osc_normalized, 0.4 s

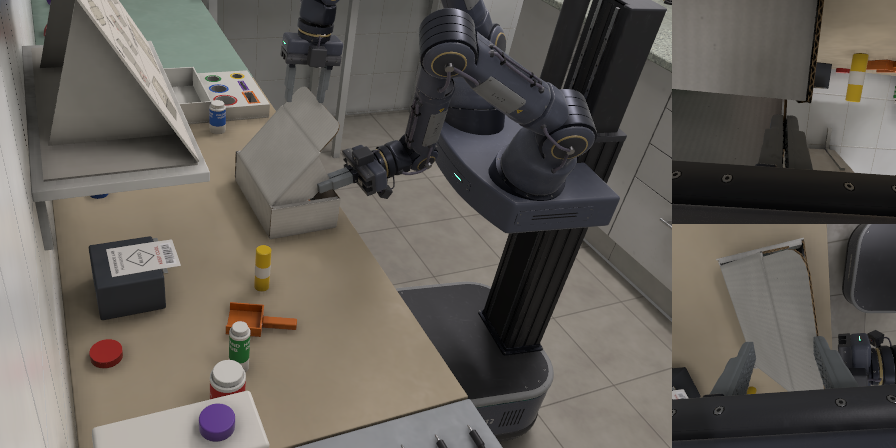R 543 12 250, 7 3 -100, -100 -6 -7, 57. L 521 129 107, 96 18 -23, -19 98 -1, 2. Base. Camera 850 1195 826, -26 -76 -59, -96 25 11

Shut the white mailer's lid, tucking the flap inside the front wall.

[0.021, 0.134, -0.187, -0.054, 0.094, 0.141, -0.04, -0.001, 0.001, 0.001, 0.000, 0.000, 0.000, 0.99, 0.000, 0.000, 0.000]
